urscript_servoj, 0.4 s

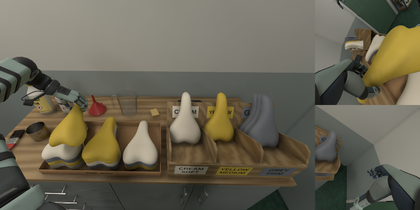R joints 167 -11 -57 96 -43 -39 15, 446 -411 1341, 1 -1 -100, 91 -42 1, 81, tips 13 -10 103, 18 89 104, 3 90 105, -11 90 102. L joints 156 61 -1 62 47 -71 -153, 425 546 1114, 15 5 -99, -36 93 -1, 41, tips 14 -13 104, 17 -67 105, 3 -66 105, -10 -64 101. Torso joints 806. Base. Head 23 41. Camera 131 35 1548, 69 29 -66, 39 -92 0
servoj([2.9143, -0.1882, -0.9908, 1.6705, -0.7465, -0.6823, 0.2677]) # right
rq_move(0) # right
set_thumb([0.013, -0.010, 0.103]) # right
set_index([0.018, 0.089, 0.104]) # right
set_middle([0.003, 0.090, 0.105]) # right
set_ring([-0.011, 0.090, 0.102]) # right
servoj([2.7229, 1.0576, -0.0139, 1.0832, 0.8264, -1.2452, -2.6732]) # left
rq_move(126) # left
set_thumb([0.014, -0.013, 0.104]) # left
set_index([0.017, -0.067, 0.105]) # left
set_middle([0.003, -0.066, 0.105]) # left
set_ring([-0.010, -0.064, 0.101]) # left
set_torso([0.806])
set_base([0.000, 0.000, 0.0000])
set_head([0.3997, 0.7161])

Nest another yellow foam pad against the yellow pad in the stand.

servoj([2.9134, -0.1887, -0.9894, 1.6696, -0.7461, -0.6823, 0.2692]) # right
servoj([2.9324, 1.1384, 0.1962, 1.4639, 0.8785, -0.8752, -2.4342]) # left
rq_move(181) # left
set_thumb([0.014, -0.035, 0.100]) # left
set_index([0.017, -0.051, 0.103]) # left
set_middle([0.003, -0.057, 0.104]) # left
set_ring([-0.010, -0.061, 0.101]) # left
set_base([0.000, 0.000, 0.0004])
